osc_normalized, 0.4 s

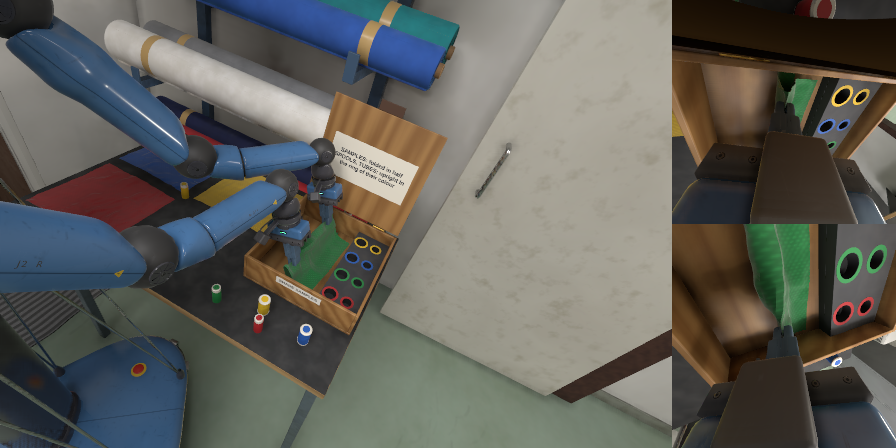R 551 135 88, 24 -18 -95, 77 -57 30, 2. L 672 295 87, 24 -18 -95, 76 -58 30, 2. Base. Camera 400 -407 753, 30 68 -67, 95 -20 22

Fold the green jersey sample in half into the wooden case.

[-0.100, 0.076, -0.138, 0.053, 0.068, 0.001, 1.00, -0.102, 0.080, -0.134, 0.048, 0.072, 0.002, 1.00, 0.000, 0.000, 0.000]
